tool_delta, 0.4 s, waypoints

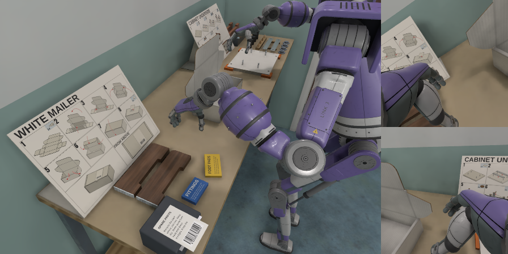R 231 484 1192, -25 82 -51, -90 0 44, 73, tips 15 3 124, 21 91 125, 4 91 125, -13 91 122. L -8 545 683, 3 100 7, 89 0 -45, 74, tips 15 -2 124, 21 -91 125, 4 -91 126, -12 -91 121. Base. Camera 1455, 0 63 77, 100 1 0

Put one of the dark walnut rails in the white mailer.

R500500500500500500499t500500500i500500500r500500500 L332496532500500499501t500500500i500500500m500500500r500500500
